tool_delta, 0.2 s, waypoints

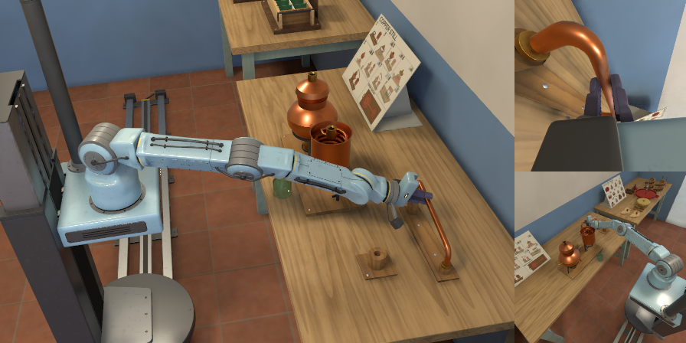R 411 1076 1195, 95 30 -2, 29 -94 -17, 14. Base. Camera 1176, -3 62 78, 100 6 0

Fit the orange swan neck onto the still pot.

R504524491500501500493 B500501500
